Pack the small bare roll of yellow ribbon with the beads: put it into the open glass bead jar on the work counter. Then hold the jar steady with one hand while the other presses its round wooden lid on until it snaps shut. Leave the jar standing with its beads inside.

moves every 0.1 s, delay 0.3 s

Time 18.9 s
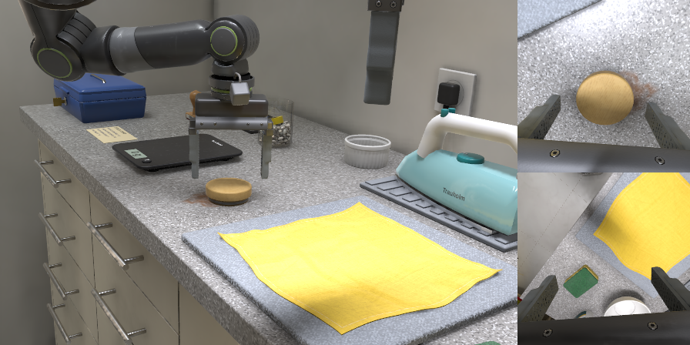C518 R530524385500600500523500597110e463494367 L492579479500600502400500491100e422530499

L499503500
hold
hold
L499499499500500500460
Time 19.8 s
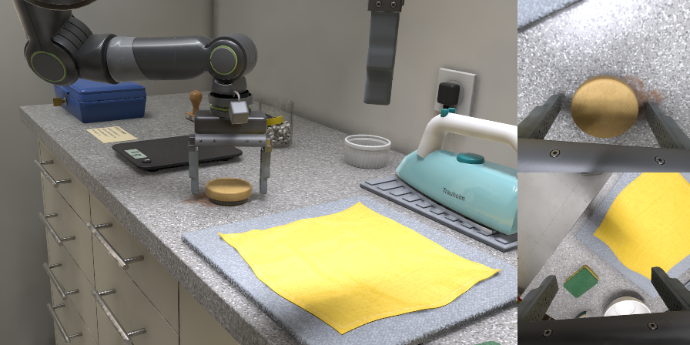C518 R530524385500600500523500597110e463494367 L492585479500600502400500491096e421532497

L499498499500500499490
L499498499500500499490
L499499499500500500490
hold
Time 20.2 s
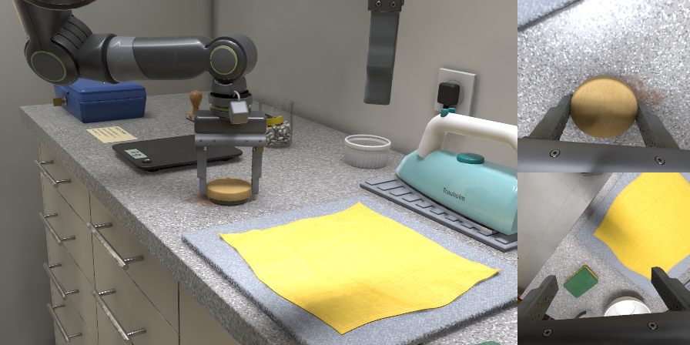C518 R530524385500600500523500597110e463494367 L492585479500600502400500491073e421531497

hold
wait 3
L499491502500499500500
L501481507500498500500
L503471517500495500500
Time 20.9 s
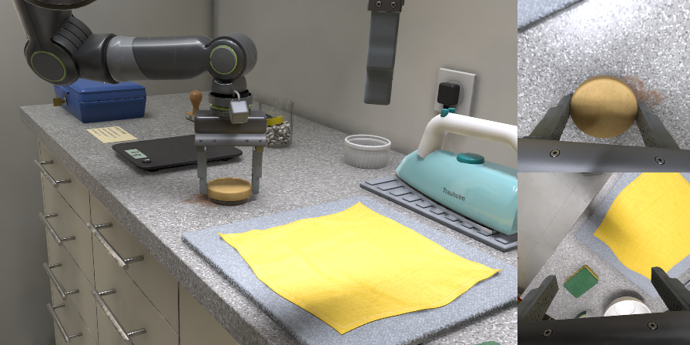C518 R530524385500600500523500597110e463494367 L492585479500600502400500491073e421531497

L504465527500492500500
L507463538500491500500
L508466547500490500500
L510470552500488500500
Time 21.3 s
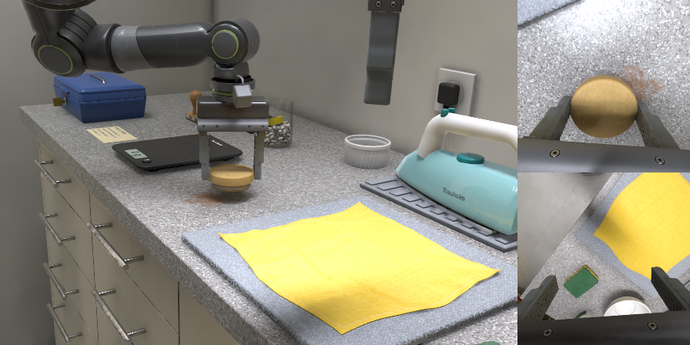C518 R530524385500600500523500597110e463494367 L493578483500600502401500487073e423527504

L511475554500488500500
L512479557500488500500
L512483558501488500500
L513487560501489499500
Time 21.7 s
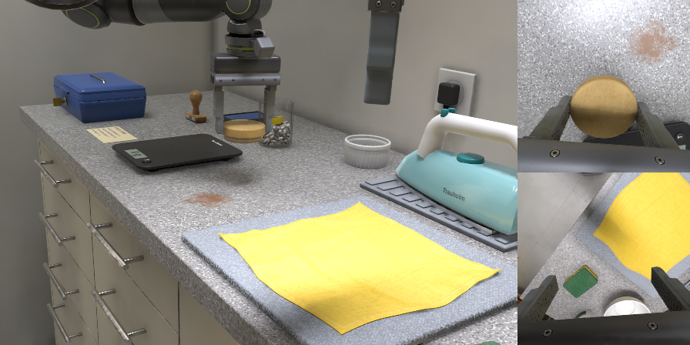C518 R530524386500600500523500597110e463494367 L498563503499600501404500471073e428508524

L513490560501489499500
L513493561501488499500
L512496560501488499500
L510501554501490499500
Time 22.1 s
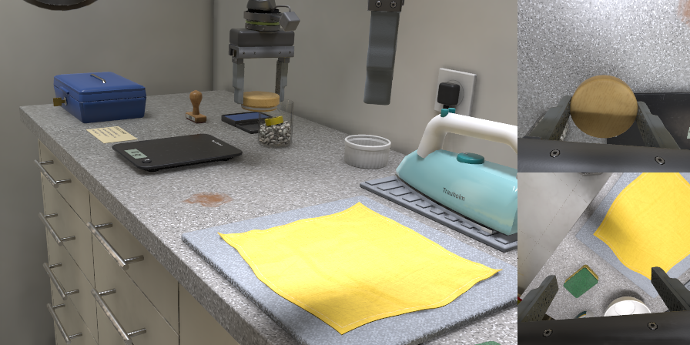C518 R530524385500600500523500597110e463494367 L504556528499600501411500455073e432491534

L508504545501492500500
L504506530501494500500
L501506516501496501500
L499503506
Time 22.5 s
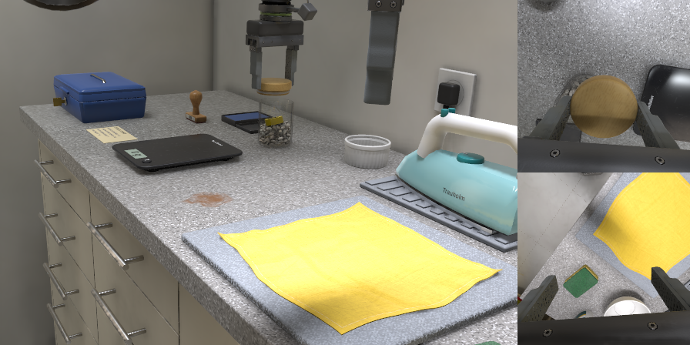C518 R530524385500600500523500597110e463495367 L511555555500600501420501440073e441488533

L498500499500500500500
hold
hold
hold
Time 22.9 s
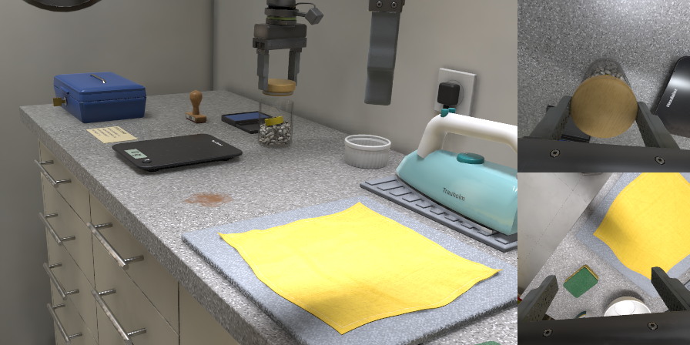C518 R530524385500600500523500597110e463495367 L513557565499600501424500434073e450488529

hold
hold
L497498498
hold
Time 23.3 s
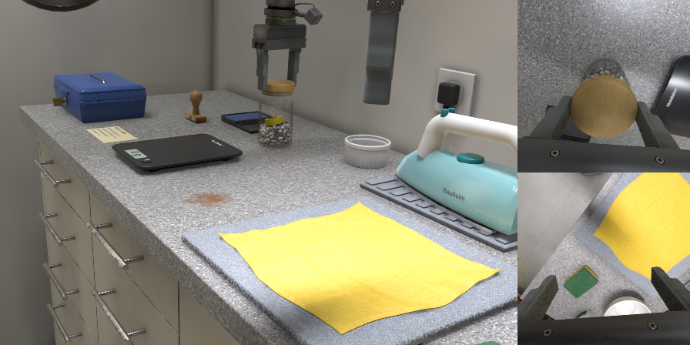C518 R529524385500600500523500597110e463495367 L513557565499600501424500435073e449489529

L497498498
hold
hold
hold
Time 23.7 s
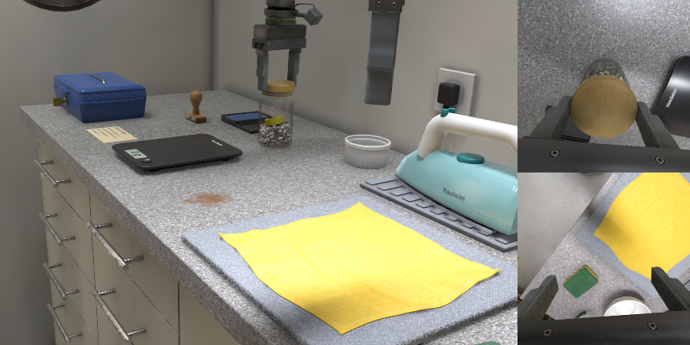C518 R530524385500600500523500597110e463495367 L513557564499600501424500435073e449489529

L498503498
L498507498
L498508498
L498507499
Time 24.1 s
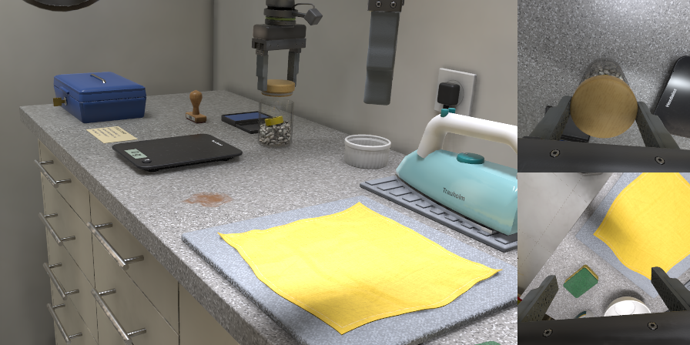C518 R530524385500600500523500597110e463495367 L513557564499600501424500435073e449489529

L498506498
L498505498
hold
hold
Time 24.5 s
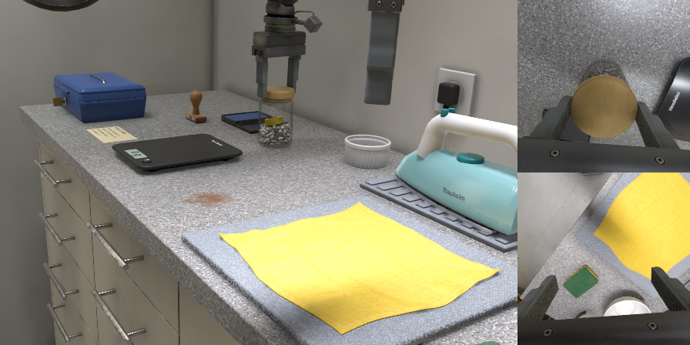C518 R530524385500600500523500597110e463495367 L513561564499600501424500435073e450491527

hold
L497498499
hold
hold
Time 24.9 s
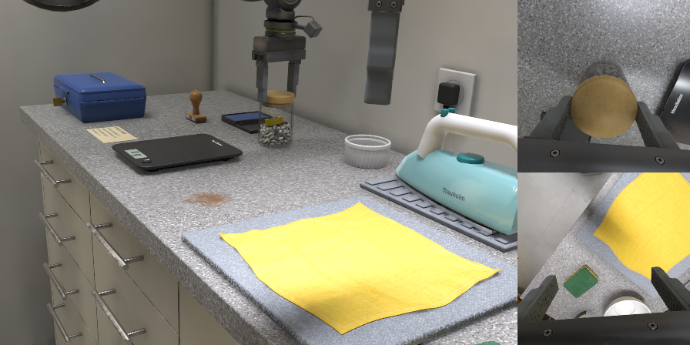C518 R530524385500600500523500597110e463495367 L513563564499600501424500435073e451491526

hold
L497497499
hold
hold
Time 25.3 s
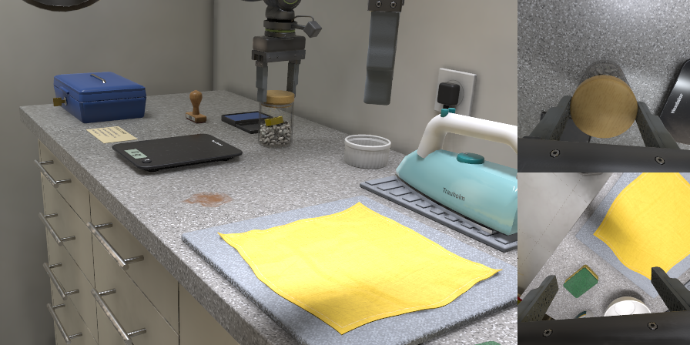C518 R530524385500600500523500597110e463495367 L513563564499600501424500435073e451491527

hold
hold
L498499498500500500519
hold
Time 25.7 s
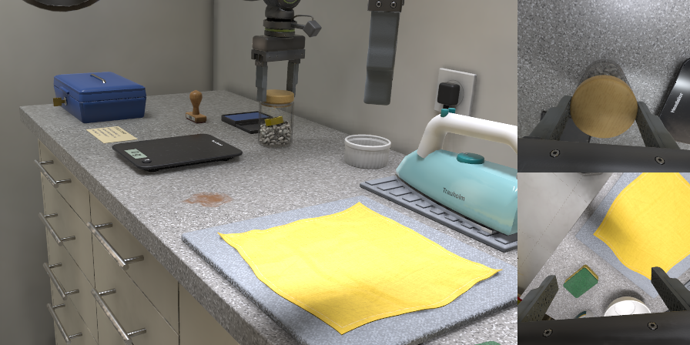C518 R530524385500600500523500597110e463495367 L513563565499600501424500435073e451491527

hold
hold
hold
hold
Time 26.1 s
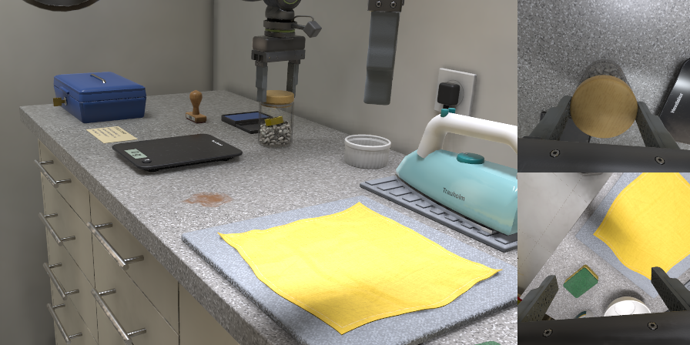C518 R530524385500600500523500597110e463495367 L513563564499600501424500435073e451491526

L498498499500499499512
L498500498497497497500
L498504496493494493500
L499507495490490489500
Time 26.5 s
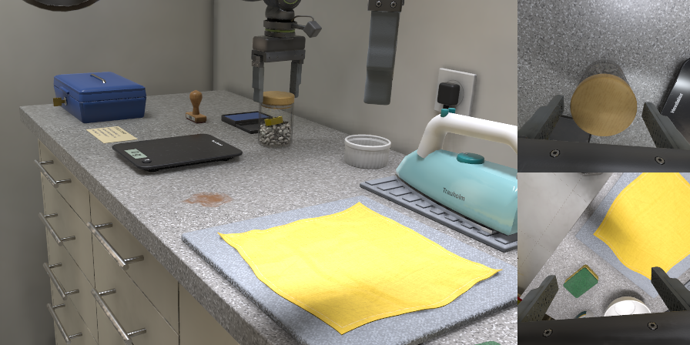C518 R530524385500600500523500597110e463495367 L513563564499600501424500435092e451491527

L500509496488487486500
L501509496487485484500
L501508496487485482500
L501508497489485481500
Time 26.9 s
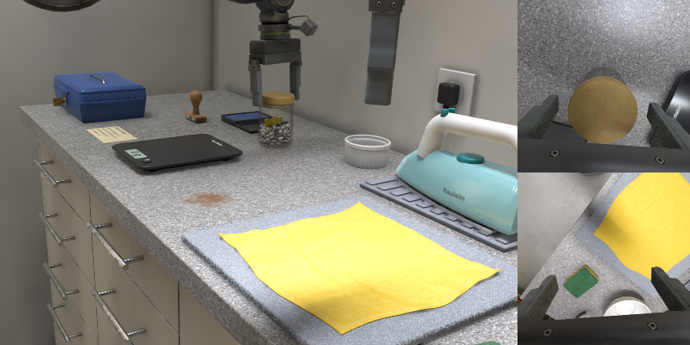C518 R530524385500600500523500597110e463495367 L513565564509599492431500428104e449491528

L501507498490486481500
L501506498491486481500
L501506498492486481500
L500506498494487482500
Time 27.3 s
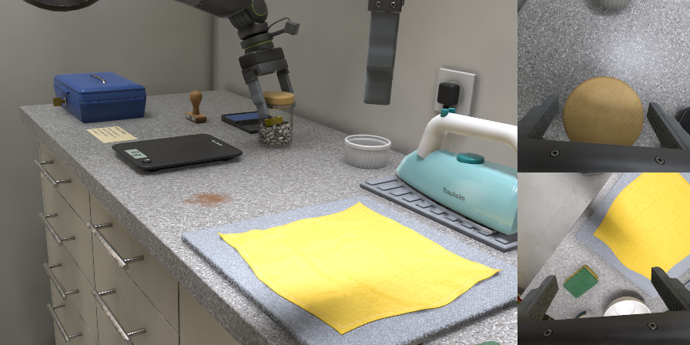C518 R530524385500600500523500597110e463495367 L515570563537590478449500414104e442494529

L500504499496488485500
L499503499497491488500
L499501499498494492460
L499499499499497496460
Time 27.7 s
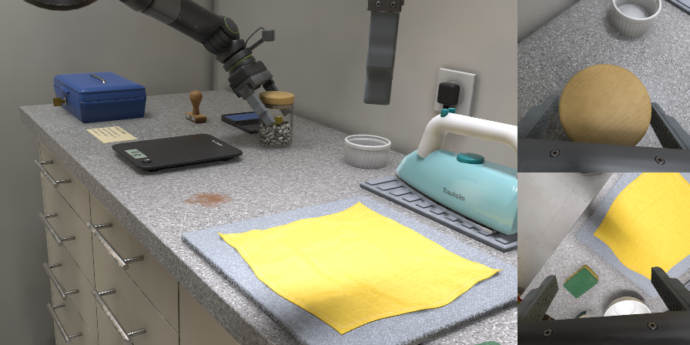C518 R530524385500600500523500597110e463495367 L516574563564574478468500405104e433499529

L499498499500499499460
L498498498500500500500
L498498498500500500460
L498497498500500500460
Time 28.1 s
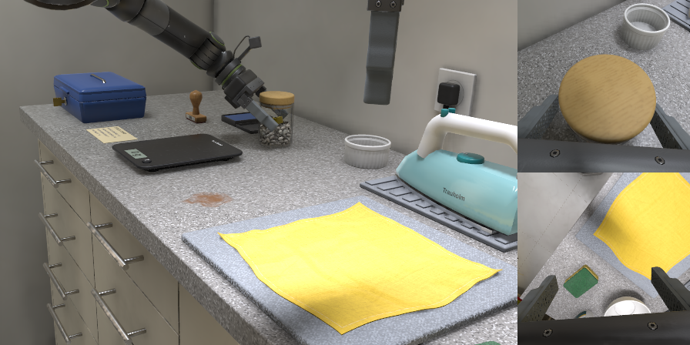C518 R530524385500600500523500597110e463494367 L516575564575564483478500403104e430502528

L498497498500500500490
L498497498500500500490
L498497498500500500490
hold
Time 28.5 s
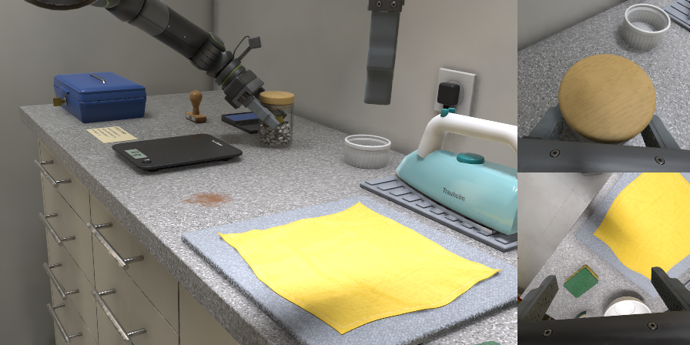C518 R530524385500600500523500597110e463494367 L516575564574565483478500403074e429502528

hold
hold
hold
hold
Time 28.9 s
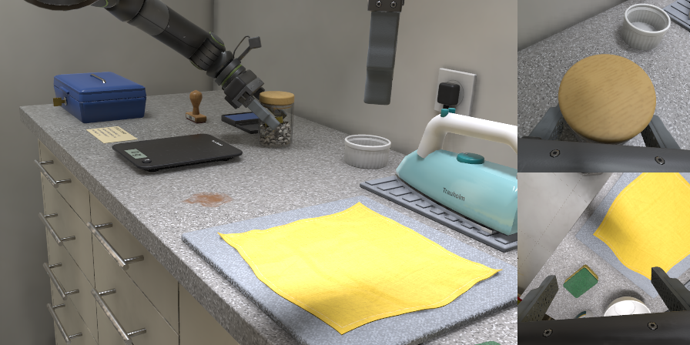C518 R530524385500600500523500597110e463495367 L516575564574565483478500403074e429502528

hold
hold
hold
L499497498
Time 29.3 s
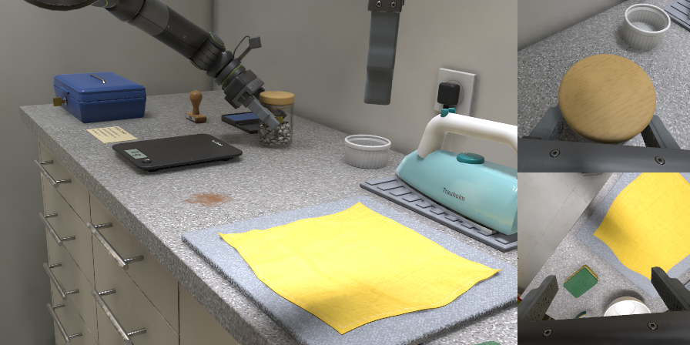C518 R530524385500600500523500597110e463495367 L516575564574565483478500403074e429502528

hold
hold
L498496498
hold
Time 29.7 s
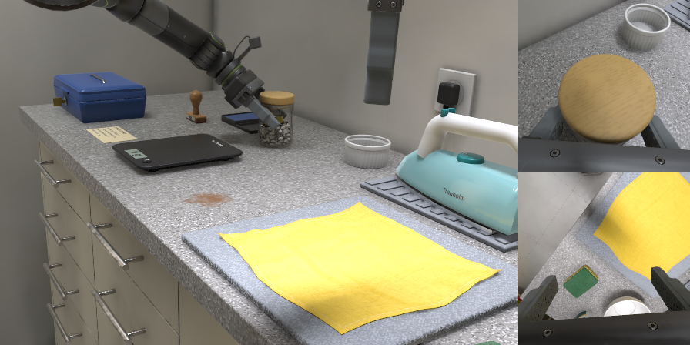C518 R530524385500600500523500597110e463495367 L516575564574565483478500403074e429502528

hold
L498497498
hold
L498495498
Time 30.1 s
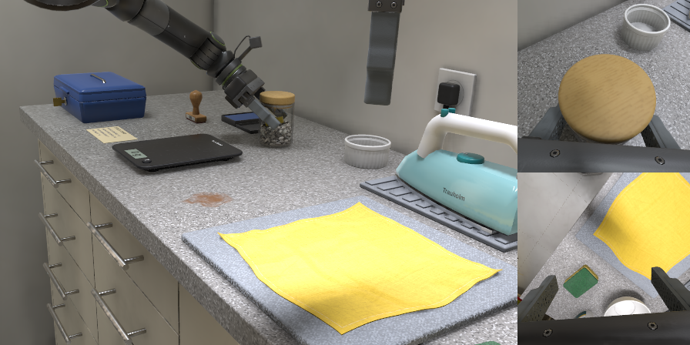C518 R530524385500600500523500597110e463495367 L516575564574565483478500403074e429502528

L497488498500501499500
L497482496
L498479485500502499500
L499478472500504499500
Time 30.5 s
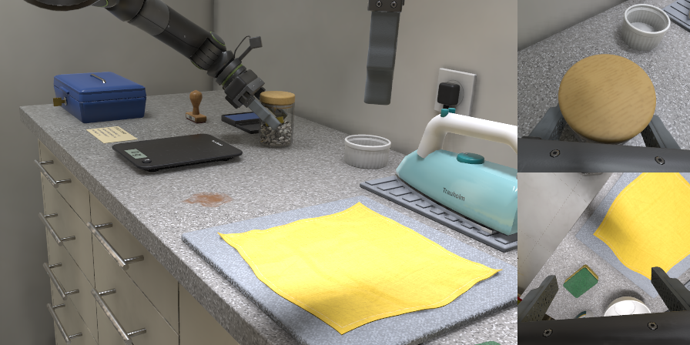C518 R530524385500600500523500597110e463495367 L516575563574565483478500403074e429502529

L500483457500505500500
L501489446500506500500
L502493440500507500500
L502494440500508500500
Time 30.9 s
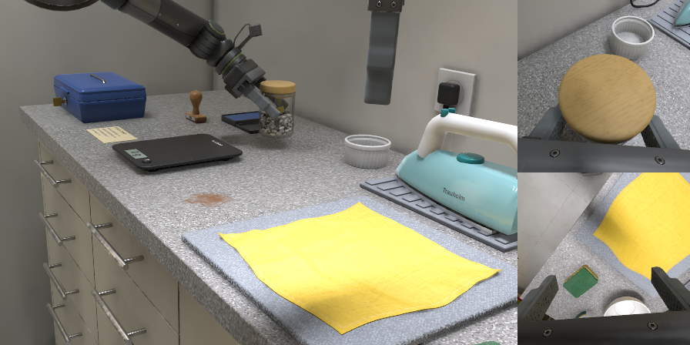C518 R530524386500600500523500597110e463495367 L516568558574564480474500403074e420496533

L502495442499507499500
L502495445499506499500
L501495448500506500500
L501495448500507500500
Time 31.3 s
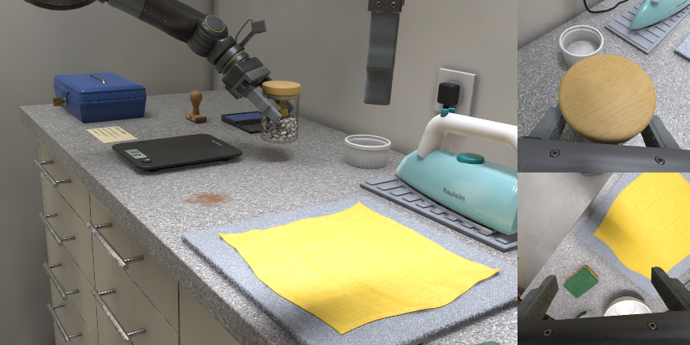C518 R530524385500600500523500597110e463494367 L517565533571565473465500406074e413495535

L501496446499507500500
L502496445500507500500
L502497442500507499500
L502497440500507499500
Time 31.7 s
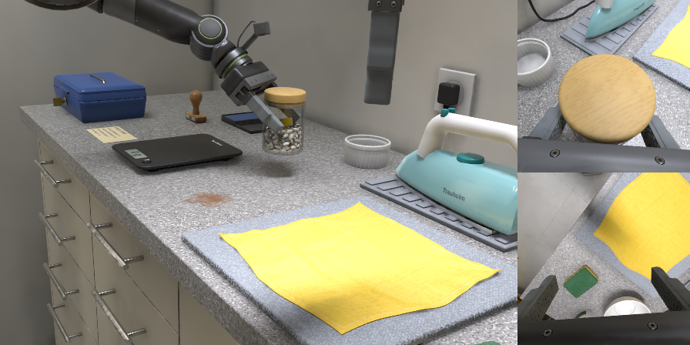C518 R530524385500600500523500597110e463494367 L517564510569564466456500410074e411500531

L501497439500507500500
R497500500501501500460 L501497439500507500500
R496504505503505503460 L502497439500507500500
R494508510506510506460 L502497439500507500500
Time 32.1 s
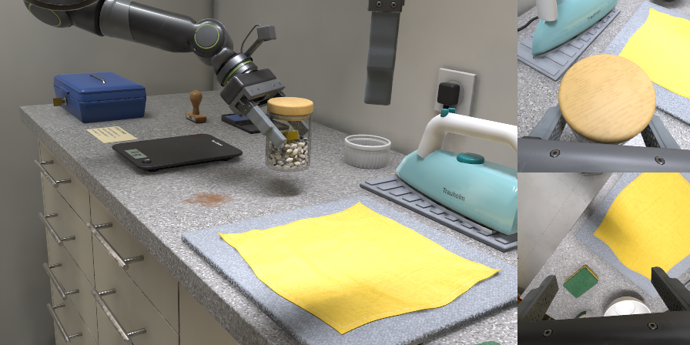C518 R530524385500600500523500597110e463494367 L518564485565564459447500415074e412513522

R491512516510516510500 L502498439500508499500
R488516521513522513460 L502499439499508499500
R486517524514525515460 L501498439499507500500
R485517525515527516460 L501498439500507500500
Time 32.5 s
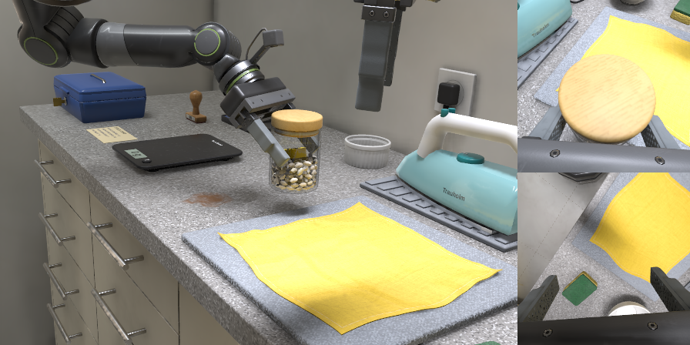C518 R529526388495600505530497595100e463494366 L519563458560565453439500421074e415528504

R485518526515528516467 L501499442500507500500
R486519527516528516500 L501501446500507500500
R488518527516527517500 L500503456500505500500
R490519525514525516500 L499507468499504500500
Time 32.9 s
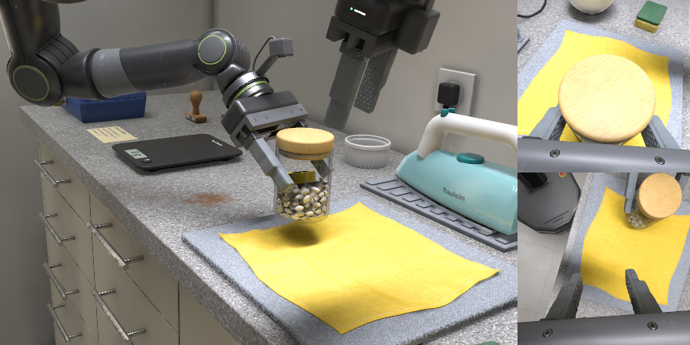C518 R524534399480593530564489576043e464494364 L520564431555564447430501428074e419538480

R493521519511520513500 L499511483
R495522514508514509500 L499513493
R496519506504507504500 L498511498
R497515500 L498507500
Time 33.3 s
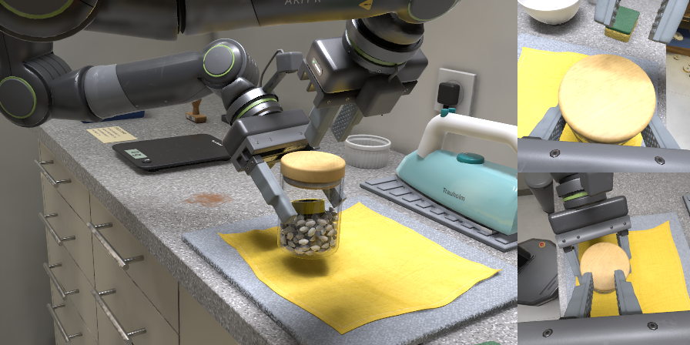C518 R520543410477578559591495542024e461500362 L520566412550564442424500434074e422541461

R497507498
R497500498500501500500
hold
hold
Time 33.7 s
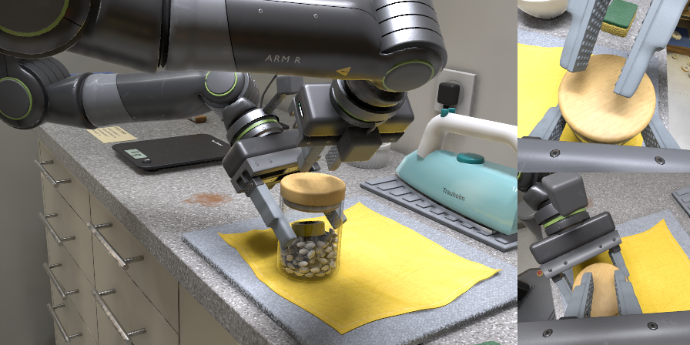C518 R520552414479571567596500529024e460502361 L520571410550564442424500435074e421541459

hold
hold
R497498499 L499499500
R496497498 L499500500
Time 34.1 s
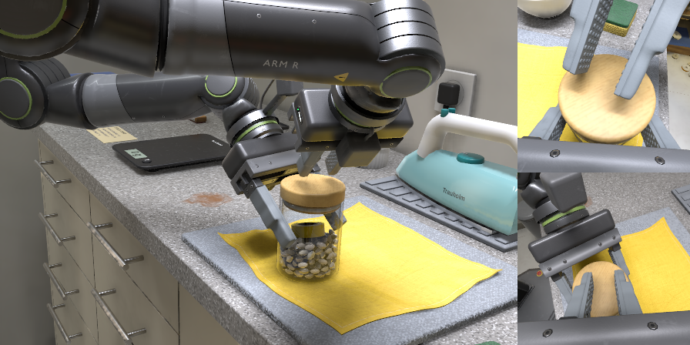C518 R520552414480571568596500528024e459502361 L520572410550564442424500435074e421541459

R495497498 L499499500
R496498499
hold
hold
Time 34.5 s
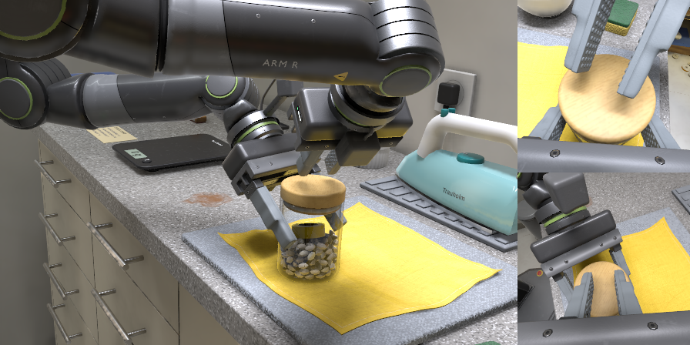C518 R519552414480571568596501528024e459503361 L521572410550564442424500435074e421541459

hold
hold
R497501499
R496503498
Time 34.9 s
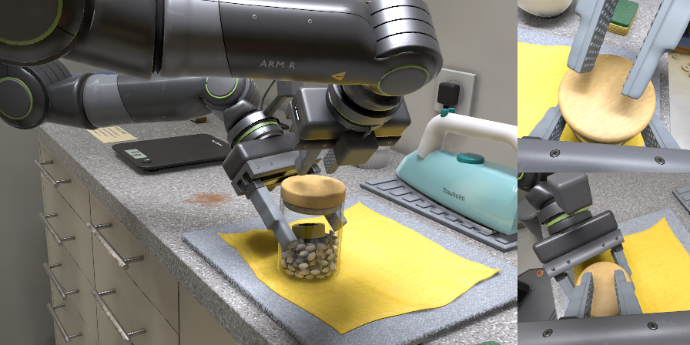C518 R519552414480571568596500528024e458503361 L521572410550564442424500435074e422541459

R496504498
R496504498
R497504499
R497504499
